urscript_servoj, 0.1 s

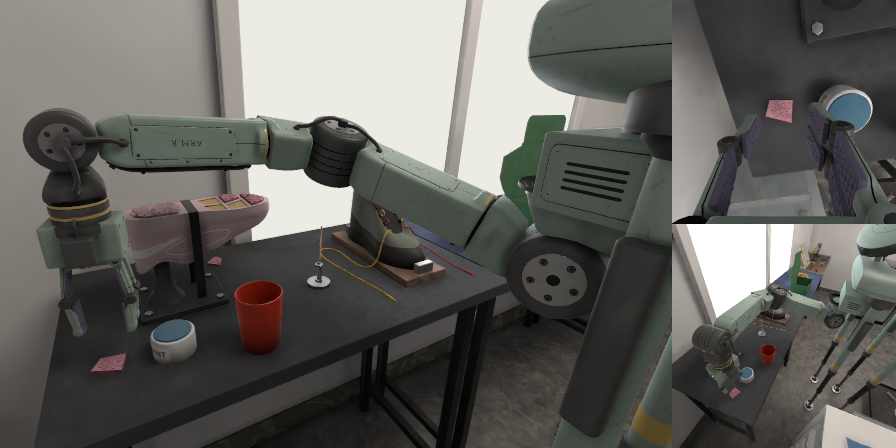R joints -23 109 -94 69 -71 94 102, 546 526 79, 0 -1 -100, -17 -99 1, 51. Torso joints 540. Base. Camera 15 479 383, 80 -50 -34, -52 -85 3
servoj([-0.4080, 1.9030, -1.6408, 1.2020, -1.2383, 1.6322, 1.7801])
rq_move(146)
set_torso([0.540])
set_base([0.000, 0.000, 0.0000])

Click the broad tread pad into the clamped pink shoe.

servoj([-0.4132, 1.8665, -1.6677, 1.2247, -1.2680, 1.5815, 1.8065])
set_base([0.000, 0.000, -0.0001])
